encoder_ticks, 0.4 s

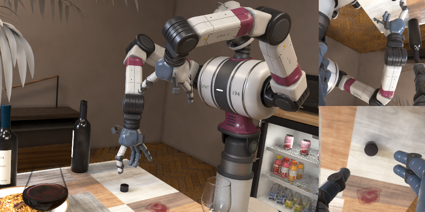R joints 120 10 43 91 -61 -50 -139, 556 -70 101, -1 0 -100, -94 -34 1, 67, tips 0 -43 145, 23 41 147, 0 41 147, -23 102 129. L joints 143 10 11 62 25 -96 151, 574 128 413, -38 -61 -69, 85 -52 -1, 126, tips 0 76 145, 23 -74 147, 0 -74 147, -23 -74 147. Torso joints 180. Camera 1202 914 540, -60 -78 -17, -80 59 10
3418,2157,2532,3078,1356,1479,464,67,0,-43,145,23,41,147,0,41,147,-23,102,129,3673,2158,2178,2758,2332,950,3765,126,0,76,145,23,-74,147,0,-74,147,-23,-74,147,180

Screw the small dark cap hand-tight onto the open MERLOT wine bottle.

3552,2128,2476,3150,1417,1538,470,67,0,-43,145,23,41,147,0,41,147,-23,102,129,3806,2141,2129,2849,2367,963,3733,126,0,76,145,23,-74,147,0,-74,147,-23,-74,147,146
